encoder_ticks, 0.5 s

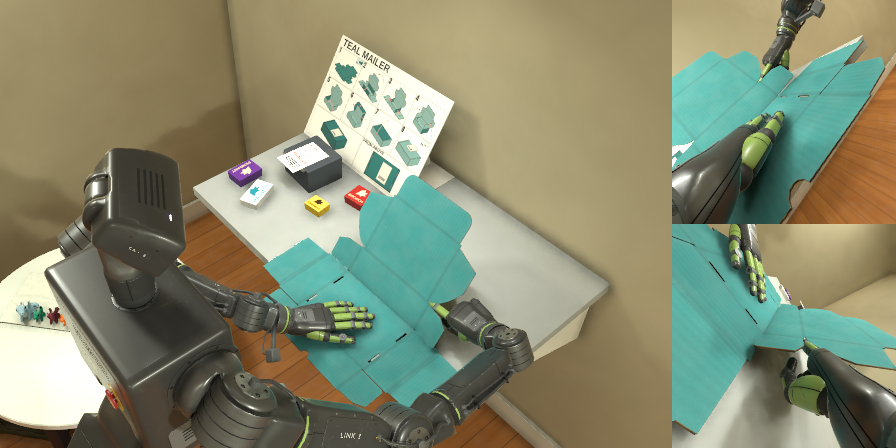R joints 48 20 -24 45 88 -72 -107, 620 -161 809, 37 30 -88, -6 95 30, 0, tips 32 83 87, 27 144 97, 5 40 64, -9 37 58, -21 38 55. L joints 22 33 -69 114 -15 -54 60, 403 21 754, 31 -14 -94, -85 41 -34, 33, tips 55 -104 75, 26 -146 94, 4 -157 97, -19 -148 94, -40 -122 85. Torso joints 414. Base. Camera -168 -710 2047, 45 55 -70, 77 -64 -1
2591,2275,1770,2564,3054,1228,832,0,32,83,87,27,144,97,5,40,64,-9,37,58,-21,38,55,2294,2423,1262,3348,1877,1439,2726,33,55,-104,75,26,-146,94,4,-157,97,-19,-148,94,-40,-122,85,414,0,0,2048

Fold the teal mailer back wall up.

2591,2275,1772,2564,3057,1226,833,0,32,83,87,26,147,92,5,40,64,-9,37,59,-20,38,54,2304,2419,1257,3337,1913,1426,2715,16,55,-104,75,27,-140,101,5,-145,111,-17,-139,103,-40,-121,88,413,0,0,2048
